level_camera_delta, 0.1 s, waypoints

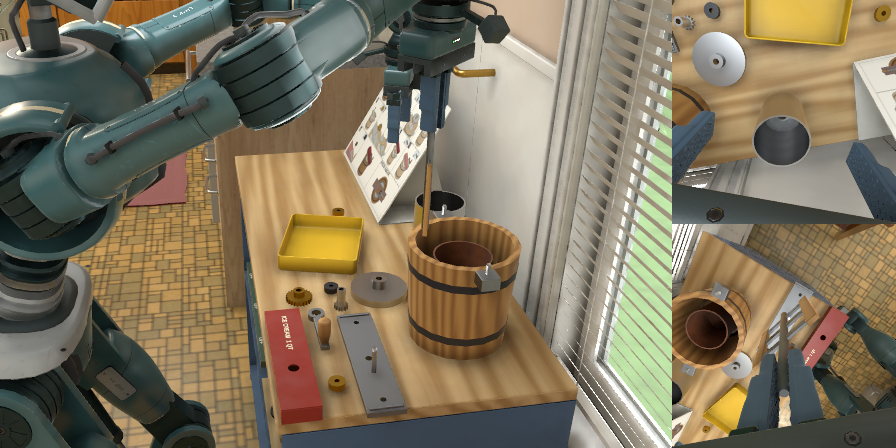R 127 330 923, 0 100 0, -60 0 -80, 9. L 124 495 1356, 0 100 0, 26 0 97, 110. Base. Camera 786, 0 46 89, 100 -1 0

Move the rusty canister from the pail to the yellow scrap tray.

R499499500500500499491 L499500501500498500500 B500500413
